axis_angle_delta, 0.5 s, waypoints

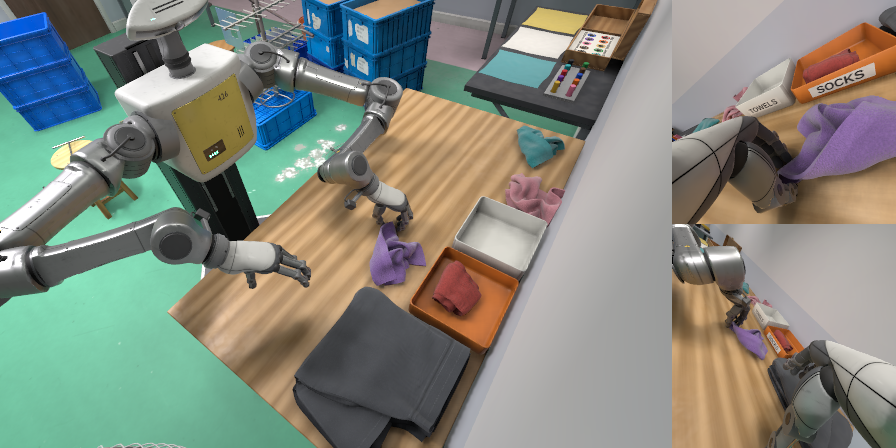R 555 -244 958, 14 11 -98, 77 61 18, 104, tips 9 -10 133, 25 112 135, 6 113 135, -12 113 132. L 635 112 819, 2 1 -100, -86 -50 -2, 30, tips 15 -29 134, 25 -75 135, 7 -75 135, -12 -74 132. Base. Camera 917 -448 1601, -41 47 -78, 80 59 -7

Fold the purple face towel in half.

right thumb: 0.0 0.0 0.0; index: 0.0 0.0 0.0; middle: 0.0 0.0 0.0; ring: 0.0 0.0 0.0
left position: -0.1 0.0 -0.1; gripper: 2.4; thumb: 0.0 -0.4 0.0; index: 0.0 0.5 0.0; middle: -0.1 0.3 0.0; ring: 0.0 0.5 0.0
base: 0.0 0.0 0.0
